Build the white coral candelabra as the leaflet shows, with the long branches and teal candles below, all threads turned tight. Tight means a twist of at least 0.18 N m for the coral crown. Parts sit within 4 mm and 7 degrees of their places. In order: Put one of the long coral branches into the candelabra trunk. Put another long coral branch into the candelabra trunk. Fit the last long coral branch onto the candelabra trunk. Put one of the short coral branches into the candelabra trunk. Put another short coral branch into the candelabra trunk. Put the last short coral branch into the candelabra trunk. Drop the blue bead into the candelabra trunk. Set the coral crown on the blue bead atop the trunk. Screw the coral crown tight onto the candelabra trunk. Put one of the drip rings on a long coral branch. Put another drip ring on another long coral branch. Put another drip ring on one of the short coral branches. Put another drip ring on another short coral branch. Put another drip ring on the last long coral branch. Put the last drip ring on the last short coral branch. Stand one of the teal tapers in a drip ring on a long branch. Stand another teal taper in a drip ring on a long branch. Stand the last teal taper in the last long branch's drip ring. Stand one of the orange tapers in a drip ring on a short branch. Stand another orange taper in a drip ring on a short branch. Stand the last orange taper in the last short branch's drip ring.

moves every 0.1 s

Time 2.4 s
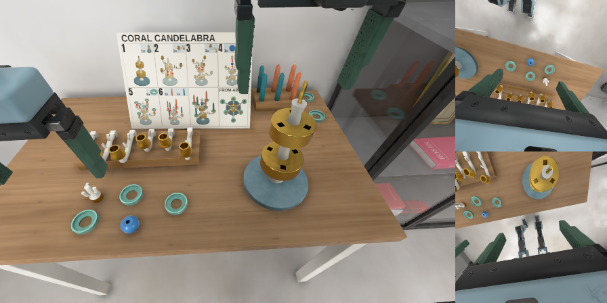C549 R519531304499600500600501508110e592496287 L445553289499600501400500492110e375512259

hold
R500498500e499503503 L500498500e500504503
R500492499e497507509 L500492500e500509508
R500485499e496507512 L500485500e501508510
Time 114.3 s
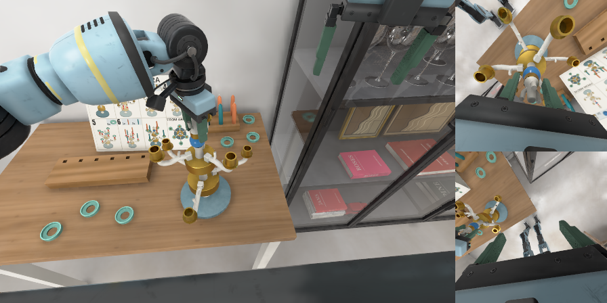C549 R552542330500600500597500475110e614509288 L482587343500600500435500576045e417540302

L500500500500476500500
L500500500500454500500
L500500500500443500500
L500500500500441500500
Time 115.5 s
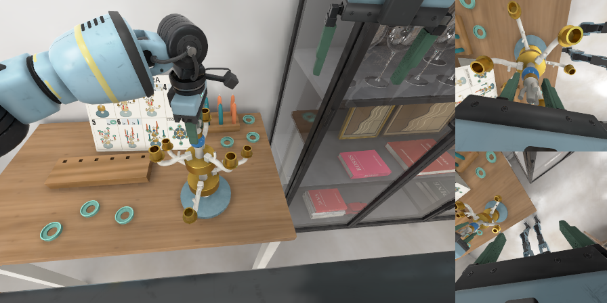C549 R552542330500600500597500475110e614509288 L482587343500600500498500400045e417540302

L500500500500440501500
L500500500501441500500
L500500500501441500500
L500500500500441500500
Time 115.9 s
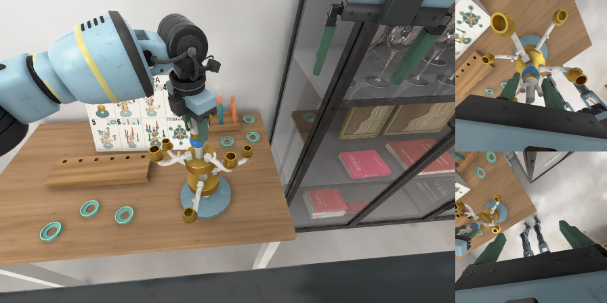C549 R552542330500600500597500475110e614509288 L482587343500600500576501434045e417540302

L500500500500441500500
L500500500500442500500
L500500500500441500500
L500500500500440500500e500495500
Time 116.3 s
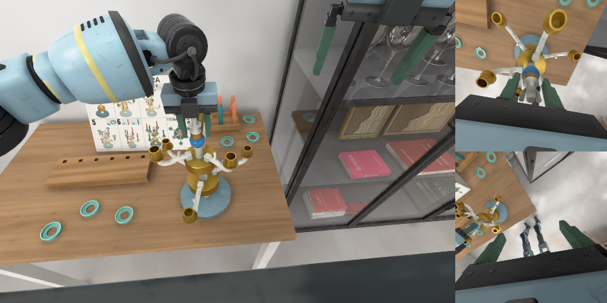C549 R552542330500600500597500475110e614508288 L482587343500600500599500516045e417540302

L500500500500441501500
L500499500500441501500
L500500500500441500500
L500500500500445500500
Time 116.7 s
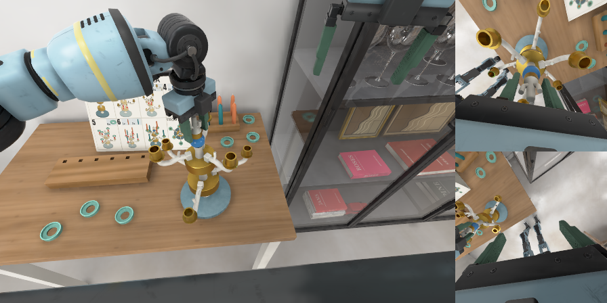C549 R552542330500600500597500475110e614508287 L482587343500600500552500585045e417538302

L500500500500465500500
hold
L500500500500498500500
hold
hold
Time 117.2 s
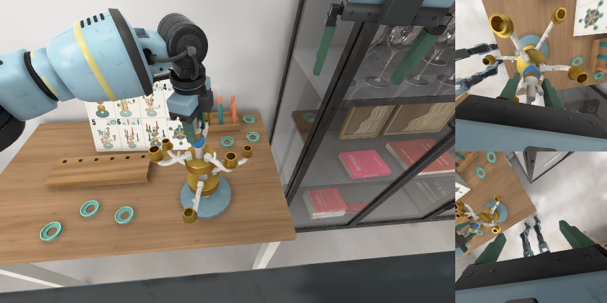C549 R552542330500600500597500475110e614508287 L482587343500600500533500594045e417538302

L500500500500500500460
L500500500500500500460
L500500500500500500461
hold
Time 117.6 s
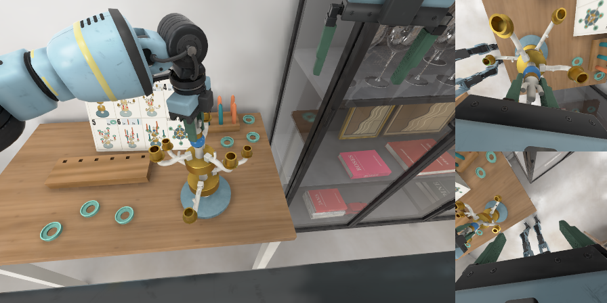C549 R552542330500600500597500475110e614508288 L482587343500600500533500594032e417538302

L500500500500504500500
L500500500500525500500
L500500500500546500500
L500500500500556500500
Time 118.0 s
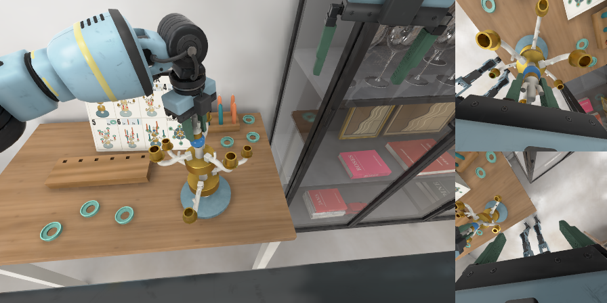C549 R552542330500600500597500475110e614508288 L482587343500600500571500570032e417538302

L500500501500559500500
L500500501500559500500
L500501501500559500500
L500500501500559500500
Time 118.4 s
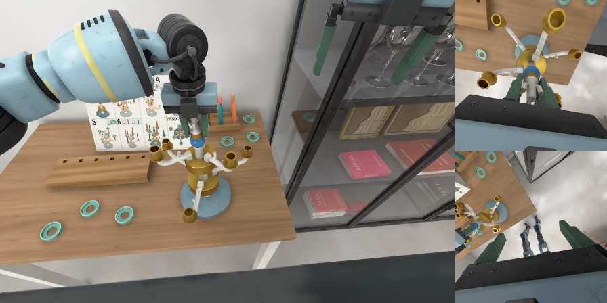C549 R552542330500600501597500475110e614509288 L482587343499600500600501491032e417539302

L501500501499559500500
L501500501499559500500
L501500501500559499500
L501501501500560499500
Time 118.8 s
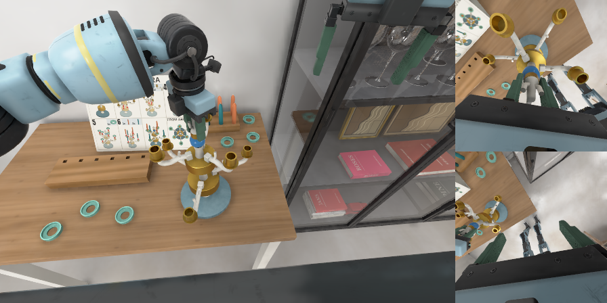C549 R552542330500600501597500475110e614509288 L482587343500600501557501418032e417540302

L501500500499560500500
L501500500499559500500
L501501500499559500500
L501501500499559500500
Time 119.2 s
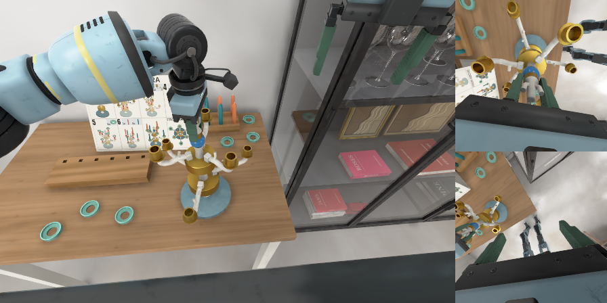C549 R552542330500600500597500475110e614509288 L482587343500600501474501404032e417540302

L501501500499559500500
L501501500499559500500
L501501499499559500500
L501501499499559500500
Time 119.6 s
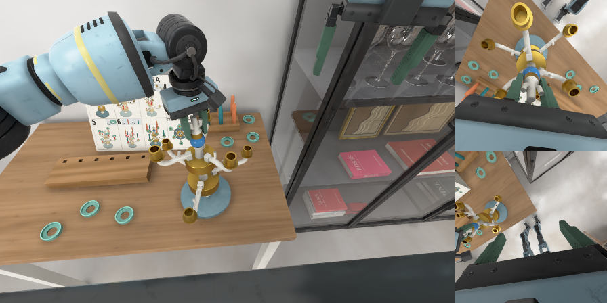C549 R552542330500600500597500475110e614509287 L482587343500600500409500458032e417541302

L501501499499559500500
L501500500500559500500
L501500500500559500500
L501500500500560500500
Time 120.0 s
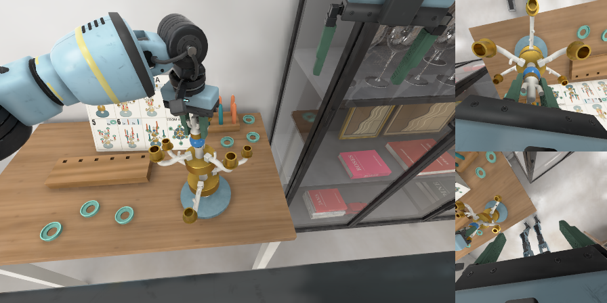C549 R552542330500600500597500475110e614509288 L482587343500600500409500542032e417541302

L500500500500555500500
L500500500500535500500
hold
L500500500500502500500
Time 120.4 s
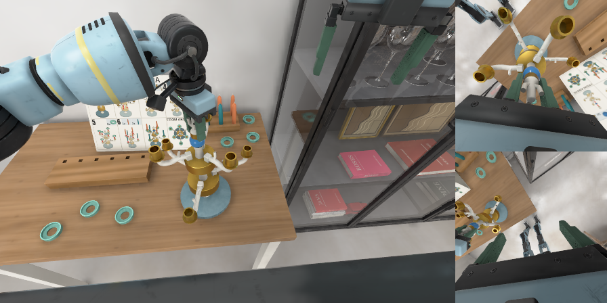C549 R552542330500600500597500475110e614508287 L482587343499600500435500576032e417541302

hold
L500500500500500500513
hold
hold
hold
